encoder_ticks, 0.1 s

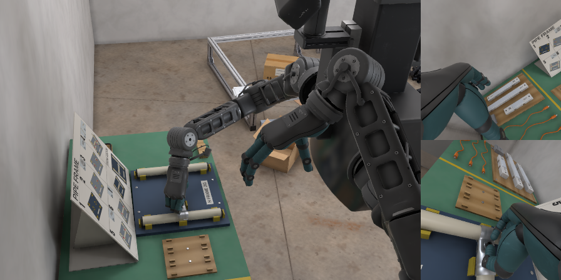R joints 12 52 -32 112 71 -61 -39, 427 -200 798, 0 -1 -100, 34 94 -1, 3, tips 18 34 106, 18 60 107, 7 44 73, -10 40 65. L joints 120 72 -56 135 108 -110 66, 294 246 1296, 0 0 -100, -100 0 0, 96, tips 15 12 123, 21 -106 124, 4 -106 125, -13 -107 122. Torso joints 339. Base. Camera 544 908 1848, -15 -80 -58, -99 17 2
2181,2637,1686,3327,2857,1355,1605,3,18,34,106,18,60,107,7,44,73,-10,40,65,3409,2862,1415,3585,3280,792,2802,96,15,12,123,21,-106,124,4,-106,125,-13,-107,122,339,0,0,2048

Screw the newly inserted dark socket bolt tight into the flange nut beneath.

2182,2636,1685,3326,2860,1353,1602,5,18,33,107,17,61,108,7,44,73,-10,40,65,3409,2863,1415,3585,3281,792,2801,96,15,12,123,21,-106,124,4,-106,125,-13,-107,122,339,0,0,2048
